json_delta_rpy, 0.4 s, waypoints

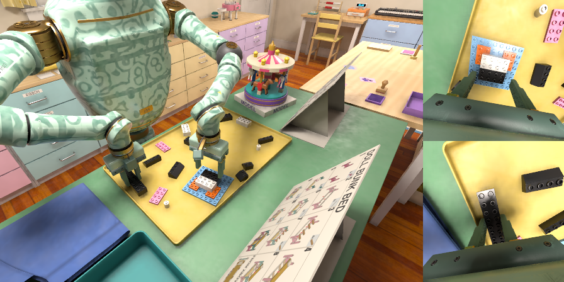R 333 -198 34, 0 1 -100, 7 100 1, 31. L 511 -17 69, 0 0 -100, -98 -22 0, 74. Base. Camera 883 -386 598, -55 56 -62, 72 69 -1

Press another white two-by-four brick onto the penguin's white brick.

{"right": {"position": {"x": 50.8, "y": 49.9, "z": 40.8}, "rotation": {"roll": -0.2, "pitch": 0.3, "yaw": 4.8}, "grip": 0.00}, "left": {"position": {"x": -37.4, "y": 105.9, "z": -0.5}, "rotation": {"roll": 0.0, "pitch": 0.3, "yaw": -2.7}, "grip": 0.71}}
